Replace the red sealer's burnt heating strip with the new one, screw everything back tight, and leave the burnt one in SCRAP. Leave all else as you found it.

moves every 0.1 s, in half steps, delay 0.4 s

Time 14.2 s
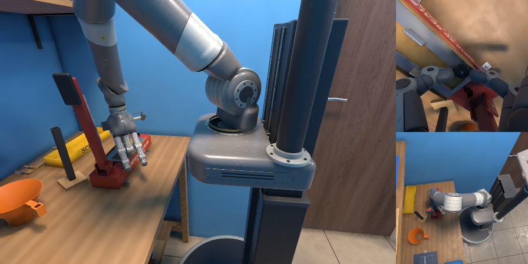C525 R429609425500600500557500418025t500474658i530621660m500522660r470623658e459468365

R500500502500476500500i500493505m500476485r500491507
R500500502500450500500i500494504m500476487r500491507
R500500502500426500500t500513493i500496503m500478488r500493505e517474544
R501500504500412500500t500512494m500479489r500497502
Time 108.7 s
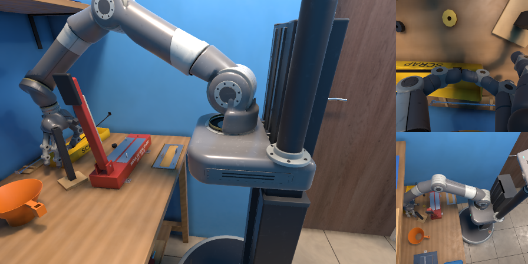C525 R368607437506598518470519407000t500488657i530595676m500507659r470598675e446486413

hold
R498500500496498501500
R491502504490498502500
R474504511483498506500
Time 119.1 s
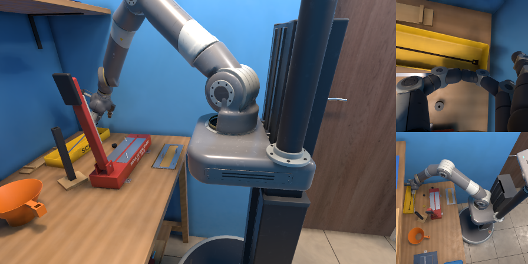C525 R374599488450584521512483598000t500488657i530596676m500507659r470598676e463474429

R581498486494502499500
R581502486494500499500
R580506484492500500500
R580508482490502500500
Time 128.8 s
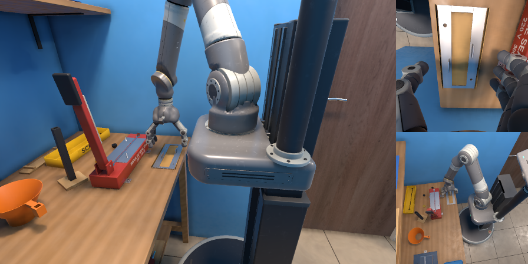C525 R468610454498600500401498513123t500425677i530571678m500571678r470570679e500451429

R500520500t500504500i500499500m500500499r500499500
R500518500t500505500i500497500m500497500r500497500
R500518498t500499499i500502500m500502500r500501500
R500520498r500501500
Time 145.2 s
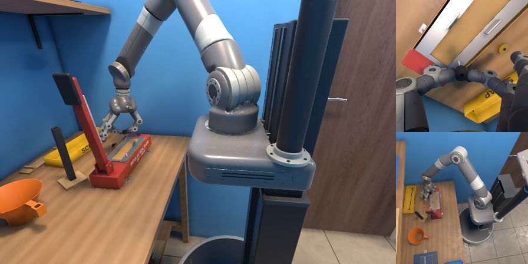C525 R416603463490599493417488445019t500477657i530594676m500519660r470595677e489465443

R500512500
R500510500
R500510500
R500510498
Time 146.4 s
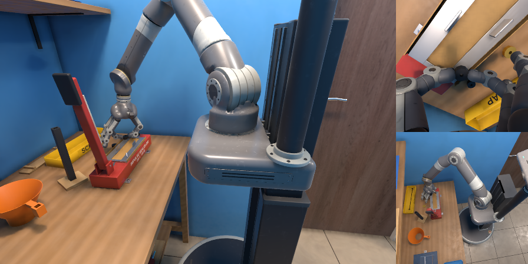C525 R416609463490599493417488445019t500477658i530594676m500519660r470595677e487468446

Rt500499500i500507497m500502500r500507496
Ri500518490r500517491
Ri500520489r500519489
Ri500519488r500516489
Ri500514490r500510493
Ri500509493r500511491
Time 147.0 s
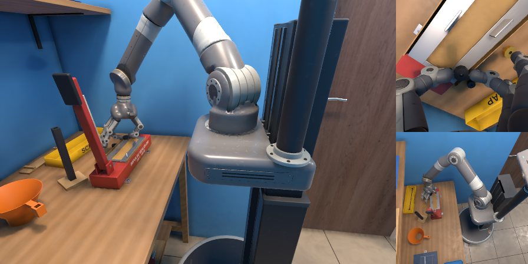C525 R416610462490599493417488445026t500474657i530594676m500523660r470595677e487468446

Rt500503500i500506495m500498500r500509493
R500500500506498491500t500505500m500495500
R498498498513494481500
R495496497511498484500t500504500m500499500
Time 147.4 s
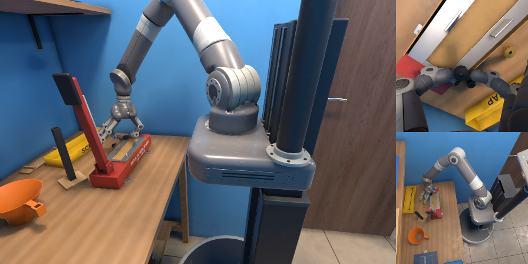C525 R416610462490599493417488445028t500473657i530619662m500524660r470616664e487468446

R498498498507508493500t500500499m500497498
R498498500502542498500t500508495i500497502m500486493r500498502
R498498500500584500500t500514491i500493506m500476486r500494505
R498498500500604500500t500515492i500493506m500476486r500491508
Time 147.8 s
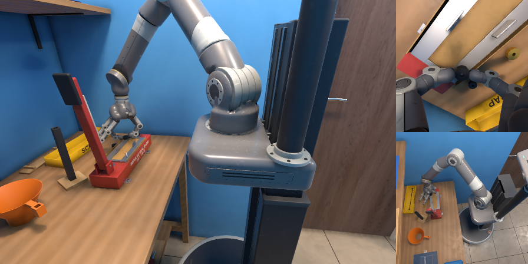C525 R416610463497600497418496443022t500476658i530624657m500521660r470624658e482468442

R498498500500606500500t500516493i500492506m500478488r500491507
R498498500500608500500t500514494i500492506m500481490r500492506
R498498500500608500500t500512494i500492506m500483491r500493505
R498498500500608500500t500511495i500492505m500485492
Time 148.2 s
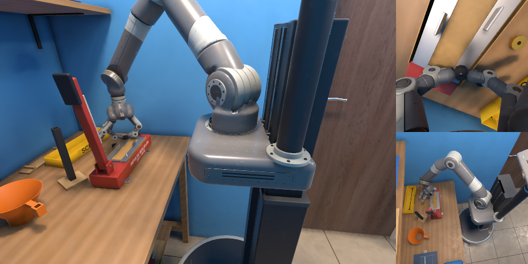C525 R416609463500600500407500464019t500476657i530623659m500519659r470623659e478467437

R498498500500606500500t500510495i500492505m500487493e480498471
R498498500500606500500t500509496i500493505m500488494r500501499
R498498500500608500500t500508496i500492504m500489495
R498498500500608500500i500495503m500490495
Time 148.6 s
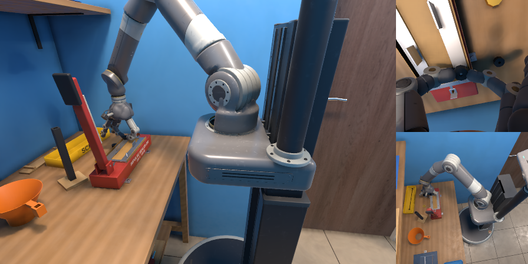C525 R417609463500600500416500553018t500477658i530612667m500518659r470609670e473466430

R498498500500606500500t500506497i500501499m500491496
R498498502500606500500t500503499i500504498m500496498r500502499
R498498502500604500500t500499500m500500499r500502499
R498498502502568500500t500498500m500501500
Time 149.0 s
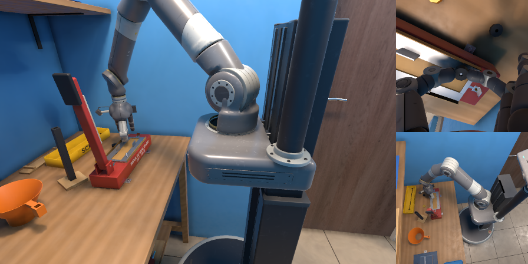C525 R417609463500600500482500598018t500477658i530604673m500518660r470604673e468466423

R498500502502518498500t500497500m500502500
R500502500500462498500t500496500m500503500
R500502500500416500500i500502499m500504500r500501499e524496536
R500500502500396500500t500499500
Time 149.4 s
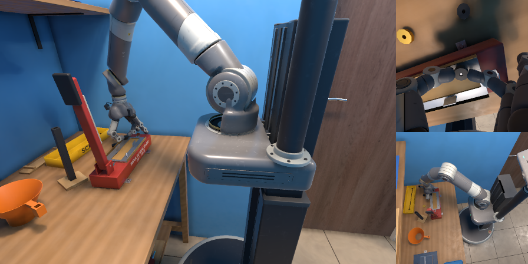C525 R417609463499600500560501580020t500476658i530604672m500519660r470604673e463466416

R500498502500394500500i500509494r500509494
R498500498500394500500i500511492r500508494
R498500498500394500500t500501500
R500500500500394500500i500508494r500509493
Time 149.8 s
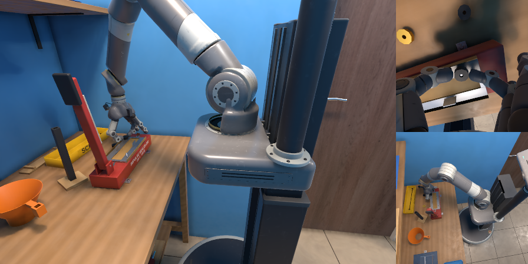C525 R416609463500600500541500591027t500473658i530605672m500523660r470605672e464466418

R500500500500394498500i500507494r500513490
R500500498500394498500i500505496r500511492
R498500498500394500500
R500500500500394500500i500503497
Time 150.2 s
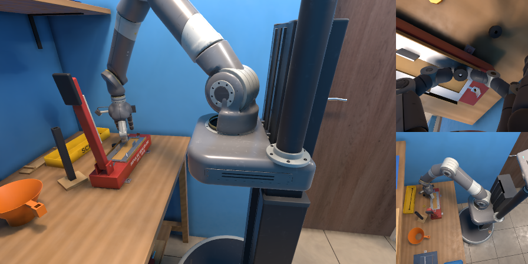C525 R416609463500600500461499592029t500472658i530615665m500524660r470609669e469466425

R500500500500394500500i500504496m500497500r500503498
R500500498500394500500m500495500
R502500498500398500500m500495500
R502500500500436500500t500502499m500498499e517506525
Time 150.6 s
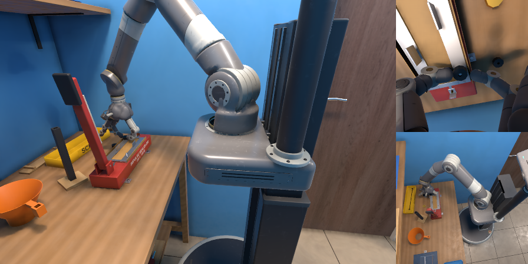C525 R416609463500600500406500534028t500473658i530620661m500524660r470622659e474466432

R500500500500484500500t500509496i500502498m500490494r500499501
R500500500500538498500t500515493i500499501m500480488r500495504
R500500500500584500500t500516492i500495504m500477486r500491507
R498498500500604500500t500516492i500493505m500476486r500491507
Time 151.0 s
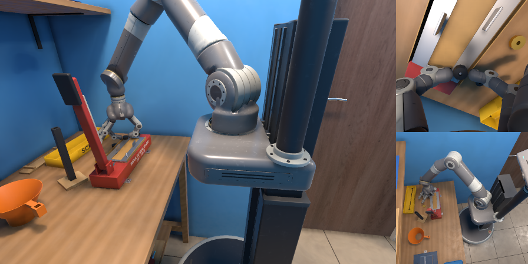C525 R416609463499600500411500455025t500473658i530620661m500521660r470624658e479467438

R498498500498606500500t500516492i500493505m500476486r500492506
R498498500500608500500t500515493i500493505m500477487r500492505
R498498500500608500500t500514493i500492505m500479488r500492505
R498500500500606500500t500513494m500481489r500492505
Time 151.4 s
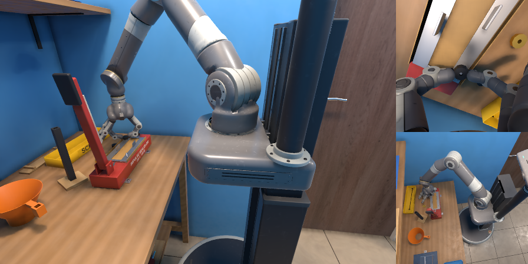C525 R416609463500600500403500475019t500476657i530618663m500518659r470619662e478467437

R498500500500606500500t500512495i500495503m500483491r500492505
R498500500502606500500t500511495i500495503m500484491r500492505
R498500500502606500500t500510495i500495502m500485492r500494503
R496500501500608500500t500510496i500497502m500486493e480502469
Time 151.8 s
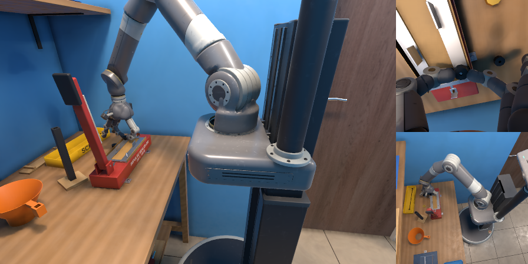C525 R417609463500600500411500546019t500476657i530610669m500518659r470610668e473466431

R496500501500608500500t500508497m500488494
R496500501500606500500t500503499i500501500m500495498r500501500
R496500501502602500500t500499500i500501499m500501500r500502499
R498500502502568500500t500498500m500501500
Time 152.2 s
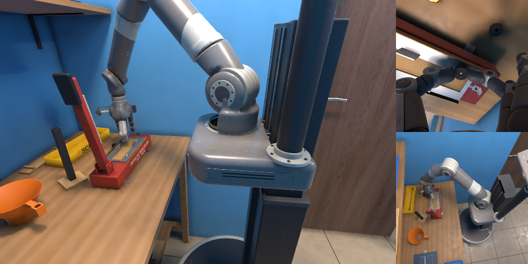C525 R417609463500600500482500598019t500476657i530602673m500518659r470600674e468466423

R500500500500518500500t500496500m500503500
R500500500500462500500
R500500500500416500500
R500500502500396500500t500499500
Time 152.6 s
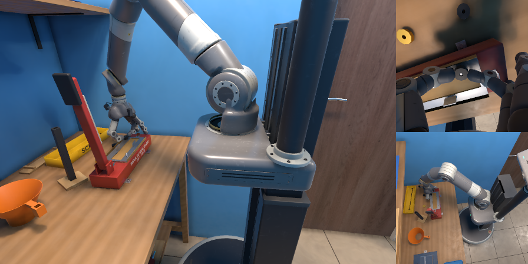C525 R417609463500600500559500580020t500476657i530601674m500519660r470600675e463467416

R498498502500394500500i500504498m500502500r500505498
R498498500500394500500t500501500i500511493r500512493
R498500498500394500500i500514491r500515491e526498540
R500500498500394500500i500514490m500501500r500512492
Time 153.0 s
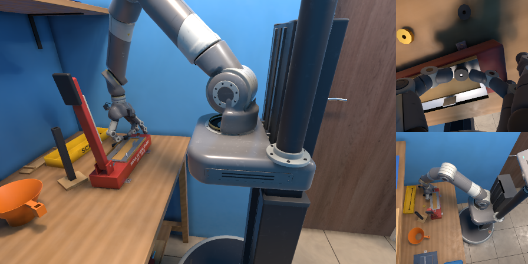C525 R417609463500600500541500591026t500473657i530602673m500522660r470600674e464466417

R500500500500394500500t500500501i500510492r500511492
R500500500500394500500
R500500498500394500500r500504496
R500500498500394500500r500503497
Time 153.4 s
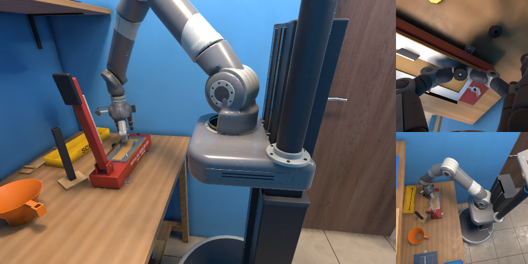C525 R416609463500600500461500592028t500473657i530611668m500524660r470610669e469466425

R500500500500394500500i500504497m500497500r500506495
R500500500500394498500m500495500
R500500498500398498500m500495500
R500500498500432500500t500502499m500498499
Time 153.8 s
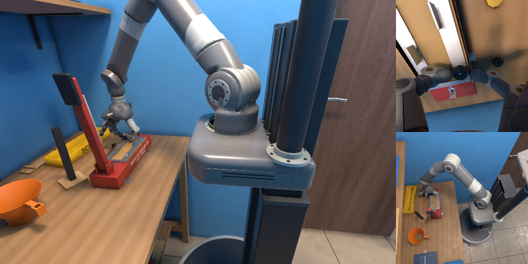C525 R416609463500600500406499533028t500473658i530621660m500524660r470619662e475466432

R500500500500474500500t500508497i500497502m500490495r500499500
Rt500515493i500494505m500480488r500496503
Rt500519490i500492506m500473483r500492506
R500500500500504500500t500515492i500492506m500477486r500493505
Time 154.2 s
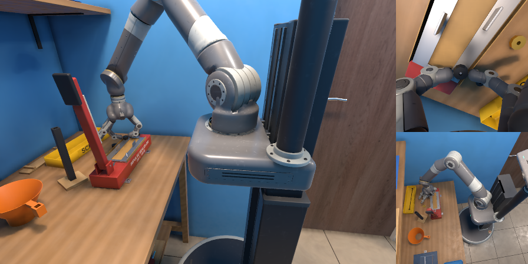C525 R416609463500600500411500455024t500473658i530625657m500520660r470623659e479468439

R500500500500538502500t500516492i500492506m500477487r500495503
R500500500500582502500t500515493i500492505m500479488r500498501
R500500500500604500500t500513494i500492505m500480490r500501499
R498500500498608500500t500512495i500492505m500482491r500503498
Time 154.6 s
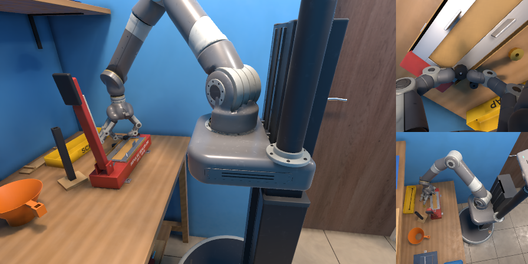C525 R416609463500600500417500444019t500476657i530620661m500518659r470615665e480468440

R498500500498608500500t500511495i500492505m500484492e483496475
R498500500500608500500t500510496i500492505m500486493
R498500500502608500500t500509496i500492504m500487494
R498500500502608502500t500508496i500492504m500488494
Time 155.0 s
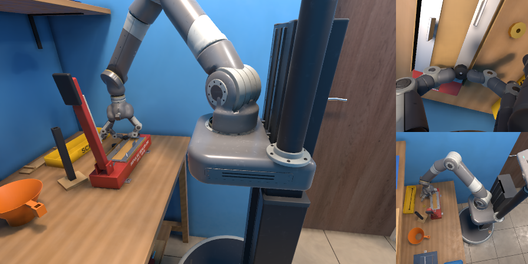C525 R416609463500600500400500493018t500477657i530610668m500518659r470604673e476467435

R498502500500608502500r500503498
R498502500500606500500m500489495
R498500500500608500500i500498501
R498500500500608500500t500507497m500491496e480502469
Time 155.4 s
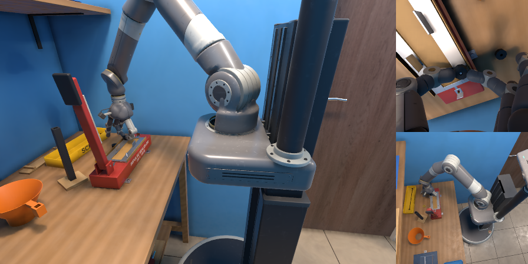C525 R417609463500600500428500569018t500476658i530601674m500518659r470605672e472466429

R498500500500608500500t500503499i500499500m500496498r500501499
R498502500500604500500t500499500i500501500m500501500r500501500
R498500500502566500500t500498500m500502500r500501500
R498500502502518500500t500496500m500502500
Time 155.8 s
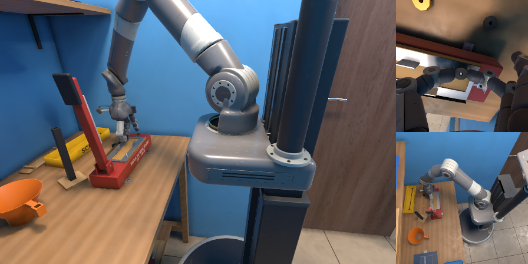C525 R417609463500600500503500600019t500476657i530595676m500518659r470605673e467466421

R498502502500462500500m500502500
R500502500500416500500t500497500i500501499m500503500r500501499
R500500500500396500500t500499500i500505497r500504497
R500498500500394500500i500515491r500508495
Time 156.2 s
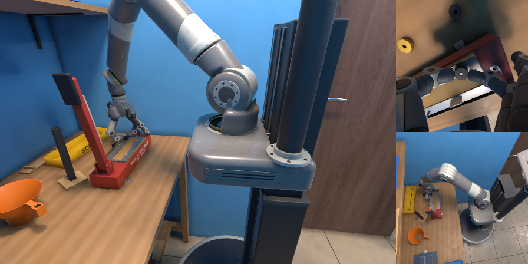C525 R417609463500600500565500576021t500476658i530595676m500520660r470603673e463466415

R498500500500394500500t500501500i500519489m500501500r500515490
R498500500500394498500i500519488r500513491
R498500500500394498500i500514490r500515488e524502538
R500500498500394500500i500509493
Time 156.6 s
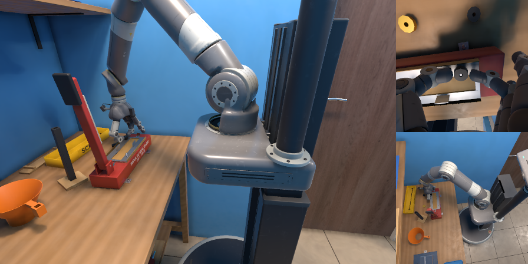C525 R417609463500600500521500598028t500472658i530597675m500523660r470603674e466466420

R500500500500394500500r500509492
R500500500500394500500r500505496
R500500498500394500500i500502498r500505496
R500500498500394500500i500503497m500498500r500505495
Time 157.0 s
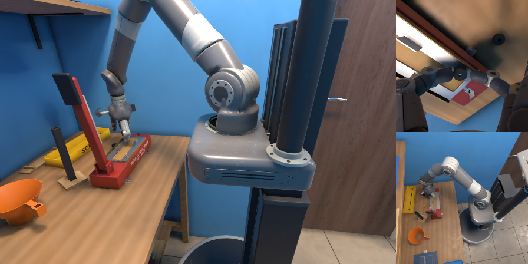C525 R416609463500600500443500582028t500473657i530619662m500524660r470615665e471466427

R500500498500394500500m500495500
R500500500500398500500i500503497
R502500500500434500500t500501500m500499500
R500500500500484500500t500508497i500501499m500491495r500497503
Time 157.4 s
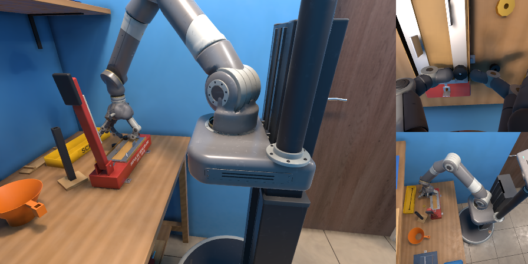C525 R416609463500600500401500514028t500473658i530622659m500524660r470621660e476466434

R500500498500540498500t500515494i500498502m500480489r500495505
R500500500500584500500t500518491i500494505m500474484r500493506
R498500500500602500500t500516492i500492506m500477486r500492506
R498500500498606500500t500516492i500492506m500476486r500492506
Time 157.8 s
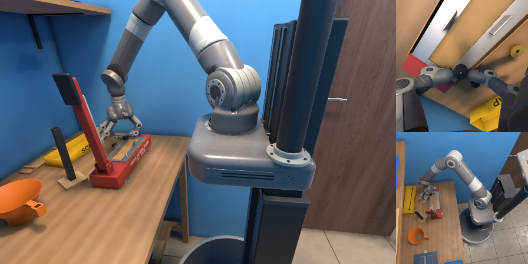C525 R416609463499600500415500447024t500473658i530621660m500520660r470624657e480468440

R498500500500608500500t500515493i500493505m500478488r500492506e483496475
R498500500500608500500t500513494i500493504m500481490r500492505
R498502500500606502500t500512495m500483491r500492505
R498502500500606500500t500510495i500495503m500486492r500492505
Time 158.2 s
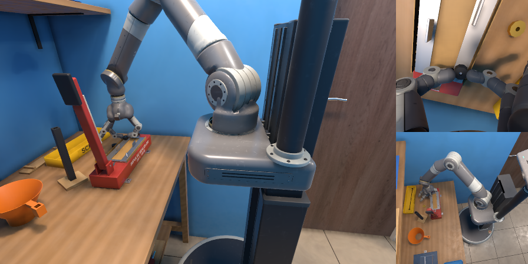C525 R416609463500600500400500496018t500477657i530616665m500518659r470617663e476467435

R498502500500606500500t500509496i500493504m500488494r500492505
R498502500502606500500t500508497i500493504m500489495r500492504
R498502500502606500500t500507497i500495502m500490495
R498502500500606500500t500506498i500498501m500492496r500498501
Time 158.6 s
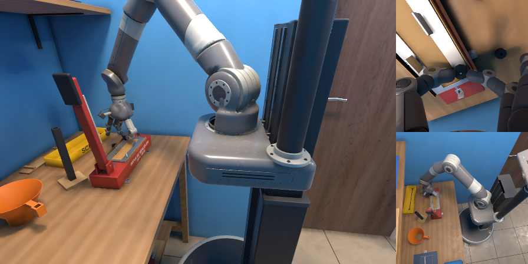C525 R417609463500600500429500571018t500477657i530607671m500518659r470608670e473466429

R498502500500606500500t500502499i500501499m500496498r500502499
R500502500500602500500t500499500i500503499m500501500r500503499
R498502500500566500500t500498500m500502500
R498502500502518500500t500496500m500502500
